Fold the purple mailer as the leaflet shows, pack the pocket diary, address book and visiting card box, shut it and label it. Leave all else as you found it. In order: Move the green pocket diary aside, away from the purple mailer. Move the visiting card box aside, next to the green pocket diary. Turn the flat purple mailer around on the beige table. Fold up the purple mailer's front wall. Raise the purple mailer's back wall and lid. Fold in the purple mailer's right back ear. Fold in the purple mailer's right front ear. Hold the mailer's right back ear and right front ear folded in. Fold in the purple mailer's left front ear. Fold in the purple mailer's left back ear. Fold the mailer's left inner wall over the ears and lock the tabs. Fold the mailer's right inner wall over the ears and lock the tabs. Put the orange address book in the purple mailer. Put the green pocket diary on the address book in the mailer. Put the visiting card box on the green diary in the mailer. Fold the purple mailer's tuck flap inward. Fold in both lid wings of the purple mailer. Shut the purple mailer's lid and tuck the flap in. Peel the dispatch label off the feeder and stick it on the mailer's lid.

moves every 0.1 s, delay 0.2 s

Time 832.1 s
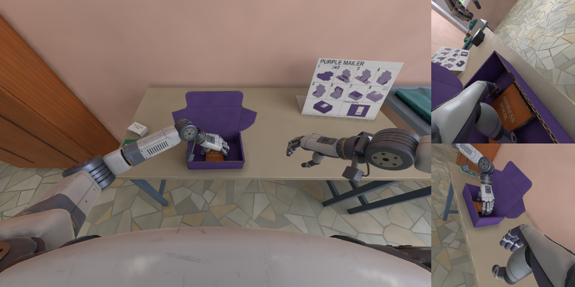C554 R568610319494600506436491576043t515518624i521576625m504576626r488577621l473578609e632519246 L494646348500599516400500500096t515512623i521394624m504394625r488393622l473397603e402599299 E500554

L485454496
L469461493
L453473494
L444486496
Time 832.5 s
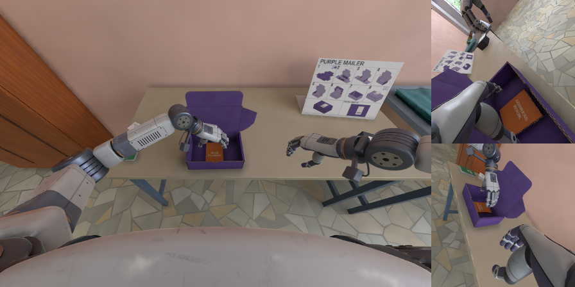C554 R568610319494600506436491576043t515518624i521576625m504576626r488577621l473578609e632519246 L488629347500599516400500500096t515512623i521394624m504394625r488393622l473397603e396593300 E500554

L440496500499500500500e460483473
L440500502498500500500e464483473
L440501503497500500500e469484474
L440501503497501500500e473485474
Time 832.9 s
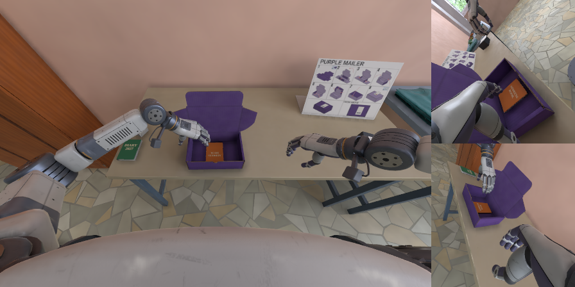C554 R568610319494600506436491576043t515518624i521576625m504576626r488577621l473578609e632519246 L466626347500599515400500500096t515512623i521394624m504394625r488393622l473397603e380586290 E500554

L439502504497501500500
L439503504497500500500
L440503505497500501500
L441504505497500501500
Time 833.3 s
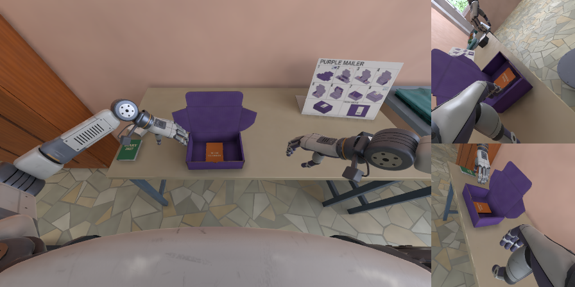C554 R568610319494600506436491576043t515518624i521576625m504576626r488577621l473578609e632519246 L442626348501599512400501501096t515512623i521394624m504394625r488393622l473397603e371581280 E500554

L440504506496500501500
L440505507496500500500
L440505508496500500500
L441505508496500500500
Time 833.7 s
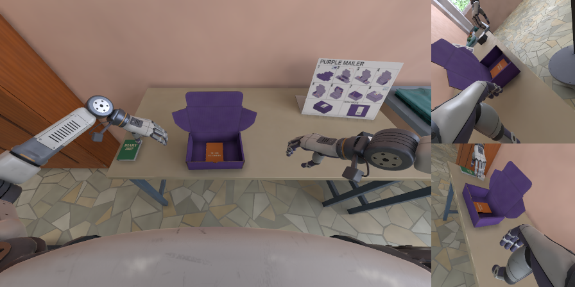C554 R568610319494600506436491576043t515518624i521576625m504576626r488577621l473578609e632519246 L418628350500600507400500501096t515512623i521394624m504394625r488393622l473397603e366577275 E500554

L442505508496500501500e500494505
L445506508497500501500
L455505507498500501500
L468504505498501501500
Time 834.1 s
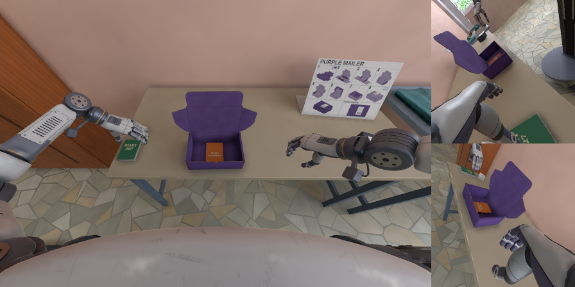C554 R568610319494600506436491576043t515518624i521576625m504576626r488577621l473578609e632519246 L396630353501600502400501501096t515512623i521394624m504394625r488393622l473397603e366575276 E500554

L483502503
hold
hold
L500500500
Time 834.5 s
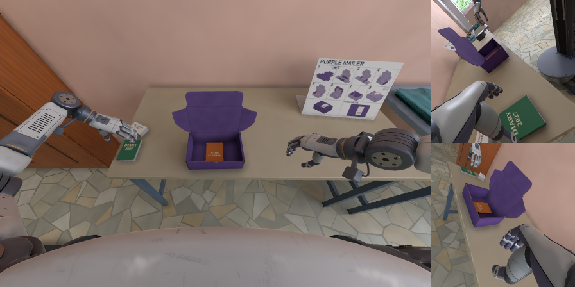C554 R568610319494600506436491576043t515518624i521576625m504576626r488577621l473578609e632519246 L387631354500600500400500502096t515512623i521394624m504394625r488393622l473397603e368576278 E500554

hold
L499505500500499500500
L500515501
L500525500
L500531500
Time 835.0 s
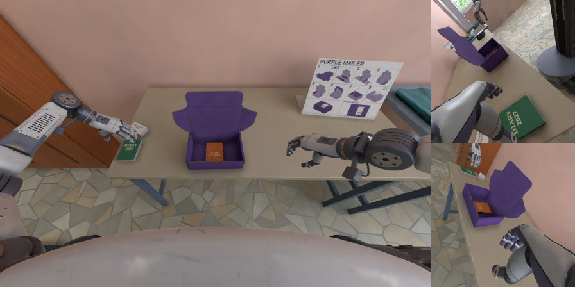C554 R568610319494600506436491576043t515518624i521576625m504576626r488577621l473578609e632519246 L387632354500600500400500501096t515512623i521394624m504394625r488393622l473397603e368576278 E500554

L500531500
L499527500
L500524500
L500521500
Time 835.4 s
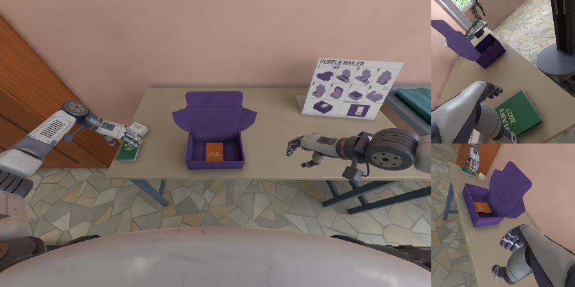C554 R568610319494600506436491576043t515518624i521576625m504576626r488577621l473578609e632519246 L387644354500600500400500501096t515512623i521394624m504394625r488393622l473397603e371581280 E500554

L500515500
L500508500
hold
hold
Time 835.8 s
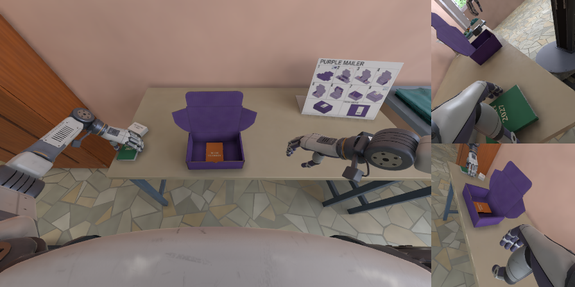C554 R568610319494600506436491576043t515518624i521576625m504576626r488577621l473578609e632519246 L387651354500600500400500501096t515512623i521394624m504394625r488393622l473397603e373583281 E500554

Lt500496501i500510501m500506500r500505500l500504502
hold
Lt500495501i500509501r500505500l500505502
Lt499494501i500507501m500506501r500505500l499505502
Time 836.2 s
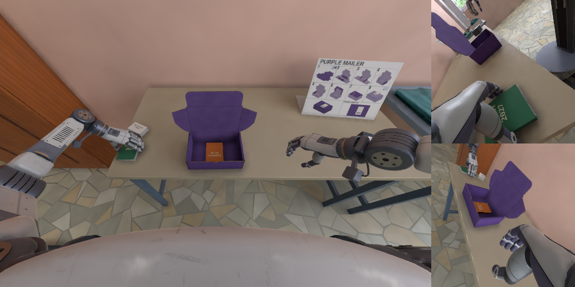C554 R568610319494600506436491576043t515518624i521576625m504576626r488577621l473578609e632519246 L387651354500600500400500501096t516510624i521400625m504396625r488396622l473400605e373584281 E500554

Lt499494500i500507500m500507500r500505500l499505502
Li500501500m500506501r500505500l499506502
Lt500501500m500506500r500505500l499505501
Lm500506500r500505500l499502500
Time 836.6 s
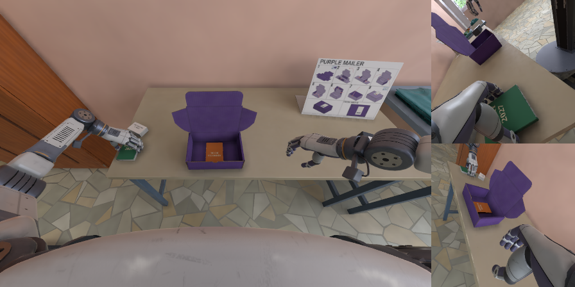C554 R568610319494600506436491576043t515518624i521576625m504576626r488577621l473578609e632519246 L387651354500600500400500501086t515505624i521407625m504401625r488402622l473410609e373584281 E500554

Lm500506500r500505500l499499499
Lm500506501r500505500l499497498
Lm500506501r500499500l499497498
Ll499497498
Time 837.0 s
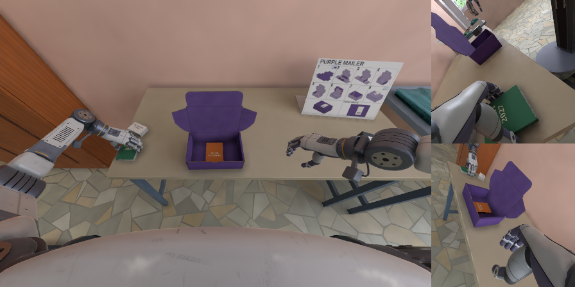C554 R568610319494600506436491576043t515518624i521576625m504576626r488577621l473578609e632519246 L387651354500600500400500501086t515506624i521406625m504405624r488407622l473417611e372584281 E500554

Lm500505500l499492498
Lt500496501i500503500m500501500r500501500
Lt500486502i500507501m500503500
Lt500477502i500512501m500506500r500503500l500498499
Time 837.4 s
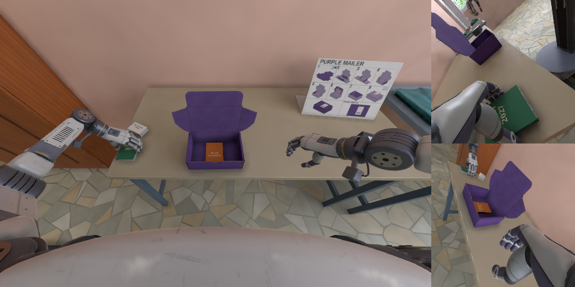C554 R568610319494600506436491576043t515518624i521576625m504576626r488577621l473578609e632519246 L387651354500600500400500501084t515507624i521407625m504408625r488406622l473412610e372584281 E500554

Lt501475502i499513501m500508500r500503500
Li499514500m500509500r500504500l500501500
Ll500502501
Lt500478501
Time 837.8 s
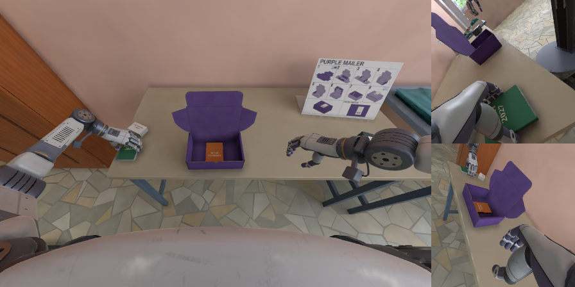C554 R568610319494600506436491576043t515518624i521576625m504576626r488577621l473578609e632519246 L387651354500600500400500501080t515503625i521408625m504407625r488407621l473410609e372584281 E500554

Lr500504500
L499499500l500499500
L499489500
L500476500e491487496
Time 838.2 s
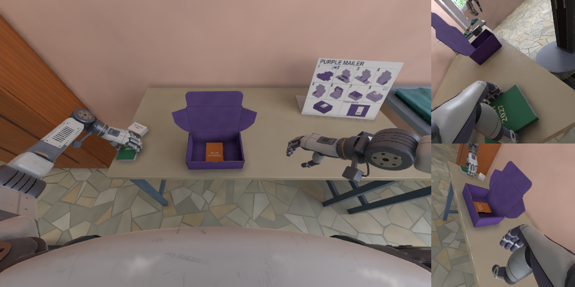C554 R568610319494600506436491576043t515518624i521576625m504576626r488577621l473578609e632519246 L387651354500600500400500501080t515503625i521408625m504408625r487408621l473412610e372584281 E500554

L500461501
L502453500
L512454499500499500500
L523461497t499477502
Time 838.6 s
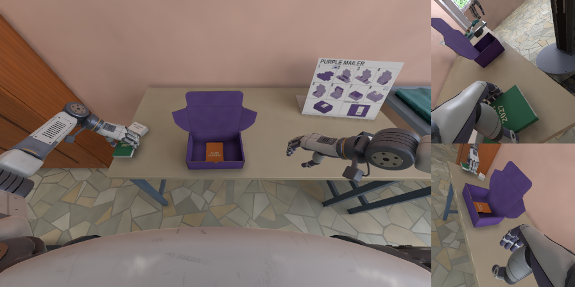C554 R568610319494600506436491576043t515518624i521576625m504576626r488577621l473578609e632519246 L387638354500600500400500501080t516503625i521408625m504408625r487408621l473412609e369578279 E500554

L530477497
L531489497
L531497497
L533498497
